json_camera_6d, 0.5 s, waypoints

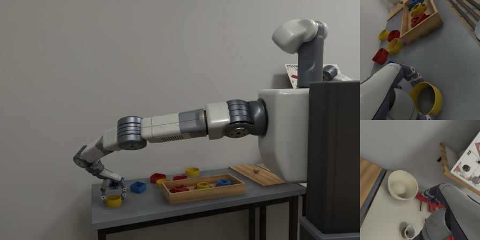R 657 -26 1367, 3 99 11, -6 -11 99, 96, tips 15 -12 123, 21 106 124, 4 106 125, -13 107 122, -28 104 102. L -285 335 1165, 2 99 11, -84 8 -54, 62, tips 15 -6 124, 24 -83 125, 6 -83 125, -10 -40 66, -22 -39 60. Base. Camera 1281, -3 -99 -11
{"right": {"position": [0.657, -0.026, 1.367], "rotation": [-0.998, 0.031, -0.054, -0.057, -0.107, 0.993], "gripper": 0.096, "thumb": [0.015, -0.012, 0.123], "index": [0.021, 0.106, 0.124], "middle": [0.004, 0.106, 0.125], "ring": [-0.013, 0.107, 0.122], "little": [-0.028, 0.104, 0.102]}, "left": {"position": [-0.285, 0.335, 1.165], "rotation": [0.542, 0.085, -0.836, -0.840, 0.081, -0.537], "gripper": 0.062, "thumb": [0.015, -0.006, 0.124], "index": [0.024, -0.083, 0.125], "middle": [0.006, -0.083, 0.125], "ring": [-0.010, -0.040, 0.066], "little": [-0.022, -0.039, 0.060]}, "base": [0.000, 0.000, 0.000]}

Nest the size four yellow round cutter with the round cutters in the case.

{"right": {"position": [0.657, -0.026, 1.367], "rotation": [-0.998, 0.032, -0.054, -0.057, -0.107, 0.993], "gripper": 0.096, "thumb": [0.015, -0.012, 0.123], "index": [0.021, 0.106, 0.124], "middle": [0.004, 0.106, 0.125], "ring": [-0.013, 0.107, 0.122], "little": [-0.028, 0.104, 0.102]}, "left": {"position": [-0.285, 0.324, 1.164], "rotation": [0.542, 0.084, -0.836, -0.840, 0.081, -0.537], "gripper": 0.045, "thumb": [0.015, -0.016, 0.124], "index": [0.023, -0.078, 0.125], "middle": [0.006, -0.078, 0.125], "ring": [-0.010, -0.040, 0.060], "little": [-0.020, -0.039, 0.055]}, "base": [0.000, 0.000, 0.000]}
